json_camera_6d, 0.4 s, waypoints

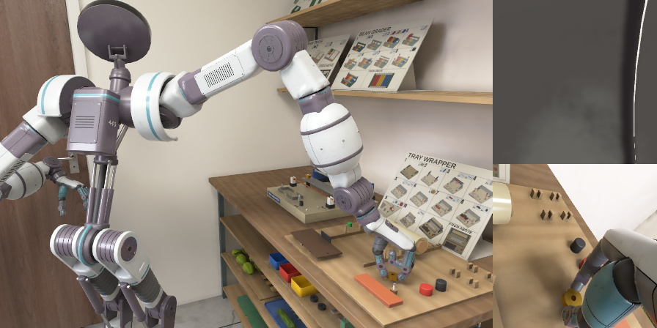R 409 304 982, 2 97 24, 88 10 -47, 10, tips 21 36 153, 23 79 154, 9 54 81. L -760 203 1564, 19 96 -20, -98 20 7, 93, tips 21 -1 153, 30 -115 154, 6 -115 154. Base. Camera 1397, -2 -97 -24
{"right": {"position": [0.409, 0.304, 0.982], "rotation": [0.477, -0.220, 0.851, 0.879, 0.099, -0.467], "gripper": 0.010, "thumb": [0.021, 0.036, 0.153], "index": [0.023, 0.079, 0.154], "middle": [0.009, 0.054, 0.081]}, "left": {"position": [-0.760, 0.203, 1.564], "rotation": [-0.110, -0.186, -0.976, -0.976, 0.204, 0.071], "gripper": 0.093, "thumb": [0.021, -0.001, 0.153], "index": [0.030, -0.115, 0.154], "middle": [0.006, -0.115, 0.154]}, "base": [0.000, 0.000, 0.000]}

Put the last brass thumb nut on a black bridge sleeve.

{"right": {"position": [0.407, 0.263, 0.986], "rotation": [0.436, -0.223, 0.872, 0.900, 0.088, -0.427], "gripper": 0.000, "thumb": [0.022, 0.046, 0.150], "index": [0.024, 0.070, 0.152], "middle": [0.009, 0.055, 0.080]}, "left": {"position": [-0.761, 0.203, 1.564], "rotation": [-0.110, -0.186, -0.976, -0.976, 0.205, 0.071], "gripper": 0.093, "thumb": [0.022, -0.002, 0.153], "index": [0.030, -0.115, 0.154], "middle": [0.006, -0.115, 0.154]}, "base": [0.000, 0.000, 0.000]}
